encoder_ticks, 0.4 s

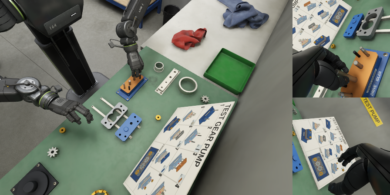R joints 100 80 -121 128 -13 -37 78, 536 -282 166, 68 -11 -72, 68 46 57, 48, tips 12 9 104, 20 70 105, 5 70 105, -9 34 56, -18 33 50. L joints 98 33 -112 112 53 -51 65, 510 35 94, 1 1 -100, -86 50 0, 6, tips 12 -29 104, 20 -46 105, 5 -49 105, -9 -34 52, -18 -34 47. Torso joints 728. Base. Camera 807 -302 690, -25 40 -88, 80 60 4
3186,2959,675,3504,1903,1629,2936,48,12,9,104,20,70,105,5,70,105,-9,34,56,-18,33,50,3161,2429,778,3326,2656,1468,2789,6,12,-29,104,20,-46,105,5,-49,105,-9,-34,52,-18,-34,47,728,0,0,2048

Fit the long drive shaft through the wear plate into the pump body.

3186,2959,675,3503,1902,1629,2936,48,13,9,104,20,70,105,5,70,105,-9,34,55,-18,33,50,3144,2423,765,3317,2629,1480,2803,0,13,-32,103,20,-44,105,5,-47,104,-9,-34,53,-18,-34,47,728,0,0,2048
